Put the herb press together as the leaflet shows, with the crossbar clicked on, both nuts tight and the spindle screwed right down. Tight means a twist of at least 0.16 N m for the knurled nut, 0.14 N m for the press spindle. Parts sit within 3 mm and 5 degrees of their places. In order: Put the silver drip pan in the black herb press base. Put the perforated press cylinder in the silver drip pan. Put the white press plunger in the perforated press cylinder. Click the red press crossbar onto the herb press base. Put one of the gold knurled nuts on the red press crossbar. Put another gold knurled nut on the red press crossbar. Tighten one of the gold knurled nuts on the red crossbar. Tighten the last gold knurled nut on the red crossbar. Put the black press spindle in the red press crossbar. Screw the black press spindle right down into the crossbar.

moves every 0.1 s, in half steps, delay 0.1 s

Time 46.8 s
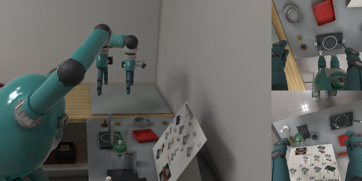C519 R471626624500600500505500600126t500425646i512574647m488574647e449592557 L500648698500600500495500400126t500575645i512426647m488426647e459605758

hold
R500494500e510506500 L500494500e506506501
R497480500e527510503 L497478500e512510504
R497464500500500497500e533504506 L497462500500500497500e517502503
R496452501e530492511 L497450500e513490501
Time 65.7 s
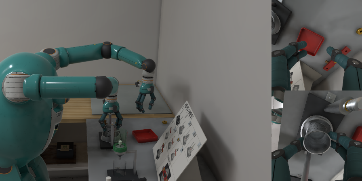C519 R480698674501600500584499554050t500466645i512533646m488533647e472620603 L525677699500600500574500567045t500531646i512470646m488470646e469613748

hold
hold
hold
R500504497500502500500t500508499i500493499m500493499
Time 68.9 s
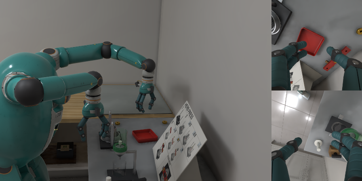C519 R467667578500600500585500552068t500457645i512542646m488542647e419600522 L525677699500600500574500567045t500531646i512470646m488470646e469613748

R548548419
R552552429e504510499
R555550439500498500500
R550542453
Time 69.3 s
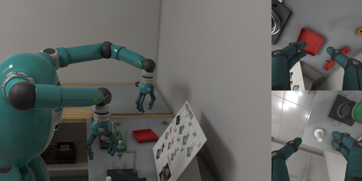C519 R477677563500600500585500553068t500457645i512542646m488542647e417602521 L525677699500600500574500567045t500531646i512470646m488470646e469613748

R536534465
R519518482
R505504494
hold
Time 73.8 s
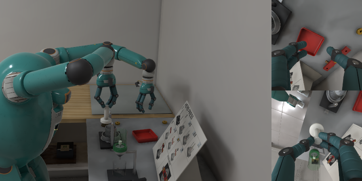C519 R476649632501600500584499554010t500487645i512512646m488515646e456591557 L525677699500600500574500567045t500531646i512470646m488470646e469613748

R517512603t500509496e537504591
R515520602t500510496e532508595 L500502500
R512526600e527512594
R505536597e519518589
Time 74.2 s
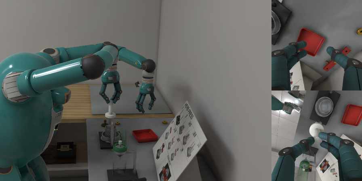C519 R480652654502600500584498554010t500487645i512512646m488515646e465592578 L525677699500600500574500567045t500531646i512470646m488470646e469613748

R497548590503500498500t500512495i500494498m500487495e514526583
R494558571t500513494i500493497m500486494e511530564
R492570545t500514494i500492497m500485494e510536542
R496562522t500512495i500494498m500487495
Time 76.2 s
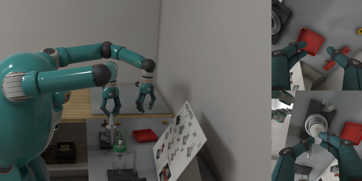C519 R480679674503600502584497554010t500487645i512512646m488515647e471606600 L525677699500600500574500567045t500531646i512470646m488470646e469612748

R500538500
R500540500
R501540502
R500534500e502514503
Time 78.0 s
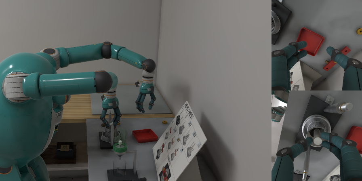C519 R480691674503600502581496558022t500480645i512518646m488521646e472613601 L525677699500600500574500567045t500531646i512470646m488470646e469613748

R506466498
R513462498498500501500
R525454494500502503500
R537446491500504503500
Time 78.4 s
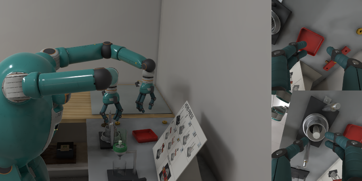C519 R481684673503600502581497558037t500473645i512526646m488526646e472609600 L525677699500600500574500567045t500531646i512470646m488470646e469613748

R544444489497504502500
R544446489497504502500
R536454492500504503500e495476503
R527466493498504501500
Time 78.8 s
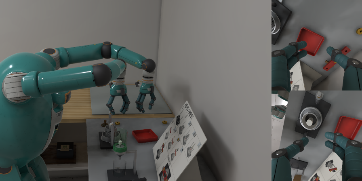C519 R491670671501600501583499555037t500473645i512526646m488526646e471603599 L525677699500600500574500567045t500531646i512470646m488470646e469613748

R515484497
hold
R500500500
hold
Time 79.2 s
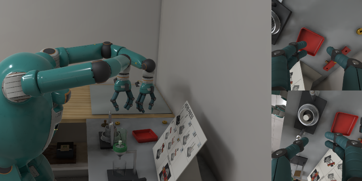C519 R494667670500600500584500554037t500473645i512526646m488526646e470602600 L525677699500600500574500567045t500531646i512470646m488470646e469613748

B501500500
B509501497
B523504491
B538506485
B549507482
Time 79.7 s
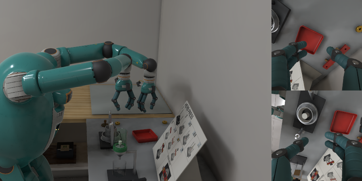C519 R497666669501600500585499553037t500473645i512526646m488526646e474602599 L528676698500600500575499567045t500531646i512470646m488470646e475612747

B552507481
B549507482
B539506485
B524504490
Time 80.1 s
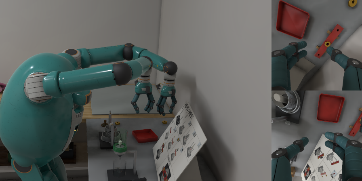C519 R522668665500600500588500548037t500473645i512526646m488526646e493602596 L555678691499600500578500562045t500531646i512470646m488470646e502613744

R493498500500500500500 B509501496
hold
R493496500
hold
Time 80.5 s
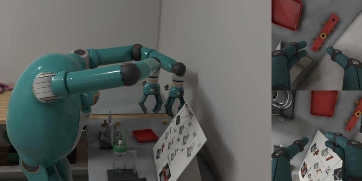C519 R528667663500600500588500547037t500473645i512526646m488526646e498602595 L561677689499600500579500561045t500531646i512470646m488470646e510613742

hold
hold
hold
hold
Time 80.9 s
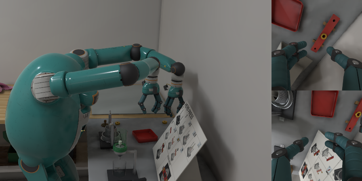C519 R528667663500600500588500547037t500473645i512526646m488526646e498602595 L561677689500600500579500561045t500531646i512470646m488470646e510613743

hold
hold
L503518505500514500500
L508538511500528500500
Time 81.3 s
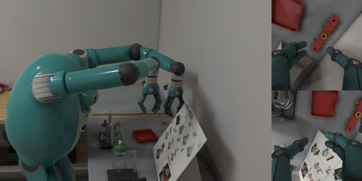C519 R527667663500600500588500547037t500473645i512526646m488526646e498602595 L561678689500600500580500560045t500531646i512470646m488470646e510613743

L510552515500532500500
L513558515500532500500
L513556515500532500500
L510550515500532500500
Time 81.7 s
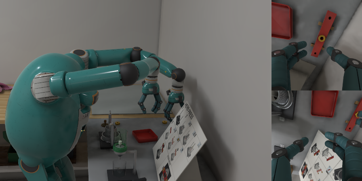C519 R527667663500600500588500547037t500473645i512526646m488526646e498602595 L563688692500600500591500541045t500531646i512470646m488470646e510618743

L508540511500532500500
L506530508500530500500
L503516505500518500500
hold
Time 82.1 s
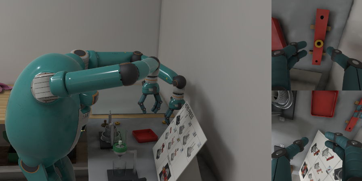C519 R527667663500600500588500547037t500473645i512526646m488526646e498602595 L565697694500600500599500517045t500531646i512470646m488470646e510624742

L500500500
hold
L500504500
L505518497
L509534496
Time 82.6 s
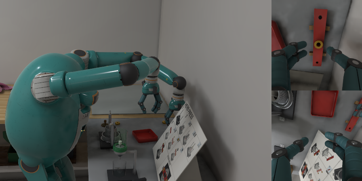C519 R527667663500600500588500547037t500473645i512526646m488526646e498602595 L566698694500600500599500516045t500531646i512470646m488470646e511625741

L505538497
L502534499
L502528499
L500526500
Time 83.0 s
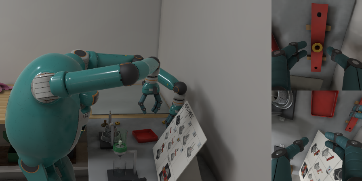C519 R527667663500600500588500547037t500473645i512526646m488526646e498602595 L567706694500600500599500516045t500531646i512470646m488470646e511629739

L500516500
hold
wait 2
Lt500491500i500508501m500508501
Lt500497499i500502500m500501500
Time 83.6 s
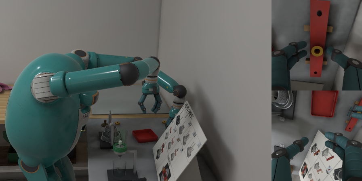C519 R527667663500600500588500547037t500473645i512526646m488526646e498602595 L567709694500600500599500516045t500531646i512470646m488470646e511630739

Lt500488497i500509498m500508498
Lt500495500i500506500m500505500
Lt500499501i500504501
Lt500500501i500500501m500500501
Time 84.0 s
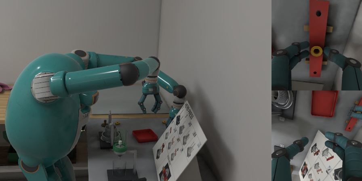C519 R527667663500600500588500547037t500473645i512526646m488526646e498602595 L567709694500600500599500516030t500523644i512476646m488476646e511630739

Lt500489496i500508497m500507498
Lt500478491i500515494m500515495
Lt500475489i500519493m500518493
hold
R506500491 L497492500t500475489i500520493m500520493
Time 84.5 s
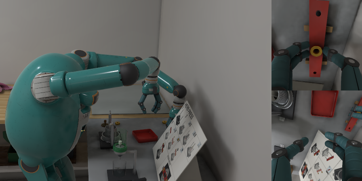C519 R527667663500600500588500547037t500473645i512526646m488526646e498602595 L567709694500600500599500516026t500521644i512478646m488478646e511630739

R518500477 L496478498
R527500466 L483464497499498498500
R531500461 L461460493
R531500464 L438458492500498500500
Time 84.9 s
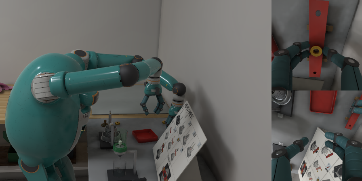C519 R532667657500600500588500547037t500473645i512526646m488526646e498603591 L564703693500600500599500517026t500521644i512478646m488478646e510626743

R524500471 L420452488500496500500
R516500481 L410448487498496501500
R507500493 L405448486500496503500
L405450486e480460531
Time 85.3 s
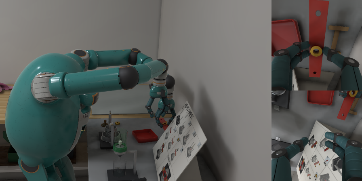C519 R536667652500600500588500547037t500473645i512526646m488526646e498604588 L546693691501600500598499519026t500521644i512478646m488478646e505618753

R500500500 L405448484500498500500
L405450479498496501500
L406450474500496503500
L412450462500496503500
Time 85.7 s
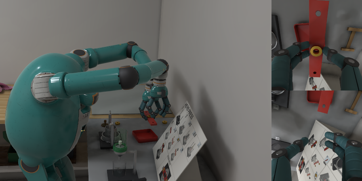C519 R536667652500600500588500547037t500473645i512526646m488526646e498604588 L524682687501600500598499522026t500521644i512478646m488478646e502610758

L421454443
L428456433501498502500e525472448
L432458431e526470440
L440464439e523476442
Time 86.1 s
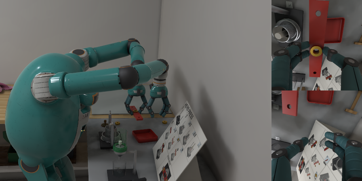C519 R537667652500600500588500547037t500473645i512526646m488526646e498603588 L507672676501600500597499524026t500521644i512478646m488478646e506604748

L452474453e518484453
L469484470498500501500e510488469
L488492486
hold
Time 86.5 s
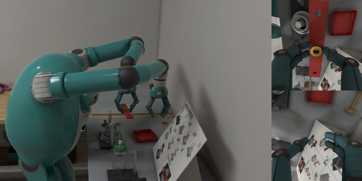C519 R536667652500600500588500547037t500473645i512526646m488526646e498604588 L498667667500600500597500524026t500521644i512478646m488478646e508602741

hold
B499500500
B490503500
B477507500
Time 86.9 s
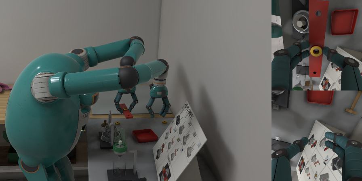C519 R536667652500600500588500547037t500473645i512526646m488526646e498604588 L498667667500600500597500524026t500521644i512478646m488478646e508602740

B466511500
B465511500
B475508500
B490503500
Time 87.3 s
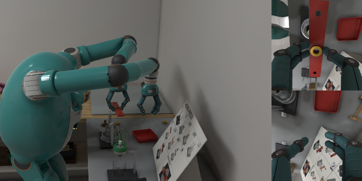C519 R524667658500600500588500547037t500473645i512526646m488526646e486604594 L485667673500600500597500524026t500521644i512478646m488478646e496602746

hold
hold
hold
hold
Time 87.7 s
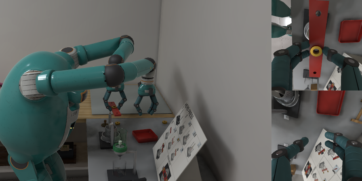C519 R523668658500600500588500547037t500473645i512526646m488526646e484604595 L484668673500600500597500524026t500521644i512478646m488478646e494602747

hold
hold
L509510509500506503500
L513516518501512504500
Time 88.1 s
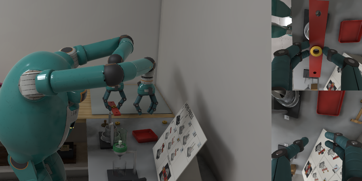C519 R522667658500600500588500547037t500473645i512526646m488526646e484604595 L483667673500600500597500524026t500521644i512478646m488478646e494602747

R498498501 L513518522499514506500
L511516519498512504500
L508510511
L502504503500502500500
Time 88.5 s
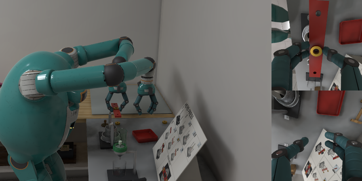C519 R522667659500600500588500547037t500473645i512526646m488526646e484604595 L486671677496600499599504514026t500521644i512478646m488478646e493605752

hold
L499498498
hold
hold
L502498499
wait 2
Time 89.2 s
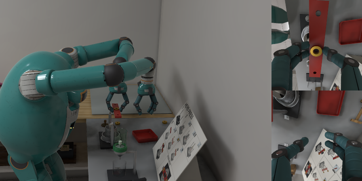C519 R522667658500600500588500547037t500473645i512526646m488526646e483603595 L487671678496600499599504514026t500521644i512478646m488478646e493606752

hold
L485504493502500499500
L474510487503500498500
L470512485505500497500
L474510487
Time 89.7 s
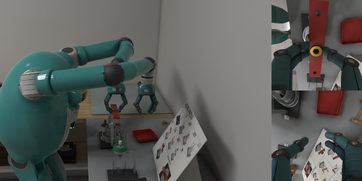C519 R522667658500600500588500547037t500473645i512526646m488526646e484604595 L484673676497600500599503514026t500521644i512478646m488478646e494606750

L484510494502500499500
L494510499
L500508500
L500506500
